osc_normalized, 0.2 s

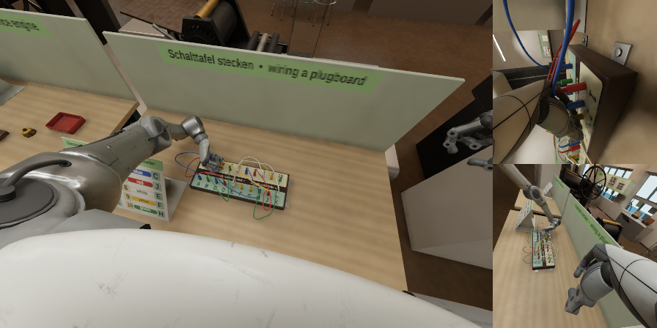R 448 -398 1263, -16 12 -98, 62 78 0, 12, tips 16 30 122, 18 71 124, 7 47 80, -11 44 71. L 520 226 851, -1 -83 -56, 100 -1 0, 0, tips 18 -41 122, 19 -63 124, 7 -48 69, -11 -46 62. Base. Head 13 59. Camera 120 14 1609, 50 12 -86, 23 -97 0

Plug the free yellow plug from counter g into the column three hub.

[0.000, 0.000, 0.000, 0.000, 0.000, 0.000, 0.77, 0.000, 0.000, 0.000, 0.000, 0.000, 0.000, 0.000, 0.000, 0.000, 0.000, 0.000, 0.000, 0.000, 0.000, 0.000, 0.000, 0.000, 0.000, 0.80, -0.013, 0.108, 0.026, -0.018, -0.108, 0.032, 0.000, -0.004, 0.022, 0.000, -0.001, 0.018, 0.000, 0.000, 0.000, 0.000, 0.000]
